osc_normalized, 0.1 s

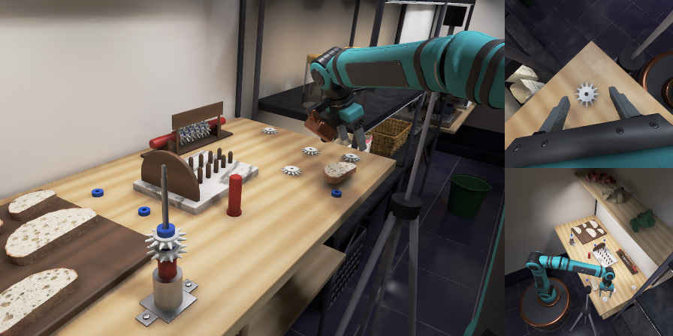R 414 -493 62, -33 -33 -88, -72 69 1, 73. Base. Camera 287 556 430, 34 -84 -42, -92 -40 6

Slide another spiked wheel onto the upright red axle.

[-0.003, -0.008, -0.001, 0.000, 0.000, 0.000, -0.32, 0.000, 0.000, 0.000]
